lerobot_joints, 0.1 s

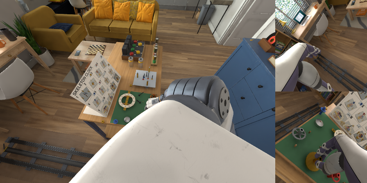R joints -41 12 34 114 65 -69 -73, 222 -370 55, 1 0 -100, 77 63 1, 3, tips 15 37 124, 24 54 126, 6 55 125, -10 40 64, -21 39 57. L joints 95 43 -68 113 68 -97 64, 539 151 523, 0 0 -100, -100 0 0, 96, tips 15 12 123, 21 -106 124, 4 -106 125, -13 -107 122, -28 -104 102. Torso joints 867. Base. Head -52 55. Camera 95 -57 767, 36 -45 -82, -78 -62 0
{"right_j1.pos": -40.8, "right_j2.pos": 12.0, "right_j3.pos": 33.7, "right_j4.pos": 113.5, "right_j5.pos": 65.5, "right_j6.pos": -68.7, "right_j7.pos": -73.2, "right_grip.pos": 3, "right_thumb_x.pos": 15.2, "right_thumb_y.pos": 36.5, "right_thumb_z.pos": 123.9, "right_index_x.pos": 24.3, "right_index_y.pos": 54.0, "right_index_z.pos": 125.5, "right_middle_x.pos": 5.9, "right_middle_y.pos": 55.1, "right_middle_z.pos": 125.0, "right_ring_x.pos": -9.6, "right_ring_y.pos": 40.4, "right_ring_z.pos": 63.7, "right_little_x.pos": -21.1, "right_little_y.pos": 39.0, "right_little_z.pos": 57.1, "left_j1.pos": 94.6, "left_j2.pos": 43.0, "left_j3.pos": -68.1, "left_j4.pos": 112.7, "left_j5.pos": 68.1, "left_j6.pos": -97.5, "left_j7.pos": 63.8, "left_grip.pos": 100, "left_thumb_x.pos": 15.1, "left_thumb_y.pos": 12.0, "left_thumb_z.pos": 123.1, "left_index_x.pos": 21.1, "left_index_y.pos": -105.6, "left_index_z.pos": 124.2, "left_middle_x.pos": 4.0, "left_middle_y.pos": -106.2, "left_middle_z.pos": 125.3, "left_ring_x.pos": -12.5, "left_ring_y.pos": -106.9, "left_ring_z.pos": 121.5, "left_little_x.pos": -28.1, "left_little_y.pos": -104.4, "left_little_z.pos": 102.2, "t1.pos": 866.8, "forward.pos": 0.0, "left.pos": 0.0, "turn_left.pos": 0.0, "pan.pos": -51.6, "tilt.pos": 54.9}

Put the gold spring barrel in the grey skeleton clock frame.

{"right_j1.pos": -41.0, "right_j2.pos": 12.1, "right_j3.pos": 34.0, "right_j4.pos": 114.2, "right_j5.pos": 65.6, "right_j6.pos": -69.0, "right_j7.pos": -72.8, "right_grip.pos": 0, "right_thumb_x.pos": 15.9, "right_thumb_y.pos": 45.9, "right_thumb_z.pos": 121.1, "right_index_x.pos": 23.0, "right_index_y.pos": 48.8, "right_index_z.pos": 123.8, "right_middle_x.pos": 5.9, "right_middle_y.pos": 50.8, "right_middle_z.pos": 123.2, "right_ring_x.pos": -9.6, "right_ring_y.pos": 40.4, "right_ring_z.pos": 60.7, "right_little_x.pos": -20.0, "right_little_y.pos": 40.0, "right_little_z.pos": 54.6, "left_j1.pos": 94.6, "left_j2.pos": 43.0, "left_j3.pos": -68.0, "left_j4.pos": 112.8, "left_j5.pos": 68.1, "left_j6.pos": -97.5, "left_j7.pos": 63.8, "left_grip.pos": 100, "left_thumb_x.pos": 15.1, "left_thumb_y.pos": 12.0, "left_thumb_z.pos": 123.1, "left_index_x.pos": 21.1, "left_index_y.pos": -105.6, "left_index_z.pos": 124.2, "left_middle_x.pos": 4.0, "left_middle_y.pos": -106.2, "left_middle_z.pos": 125.3, "left_ring_x.pos": -12.5, "left_ring_y.pos": -106.9, "left_ring_z.pos": 121.5, "left_little_x.pos": -28.1, "left_little_y.pos": -104.4, "left_little_z.pos": 102.2, "t1.pos": 866.8, "forward.pos": 0.0, "left.pos": 0.0, "turn_left.pos": 0.0, "pan.pos": -51.6, "tilt.pos": 54.9}
